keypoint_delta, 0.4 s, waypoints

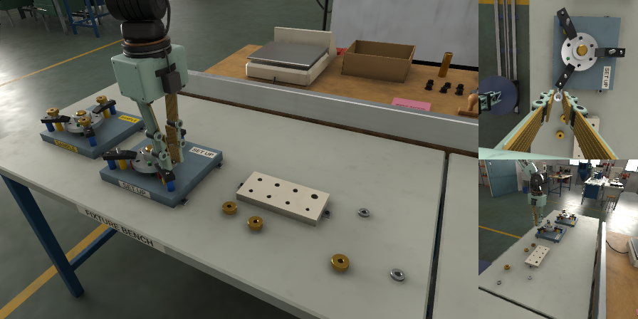R -181 432 630, 1 100 -2, 58 1 81, 24. Base. Camera 579, -3 58 81, 100 5 0

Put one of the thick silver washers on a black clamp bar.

R466510541503501511491501495 B500500500
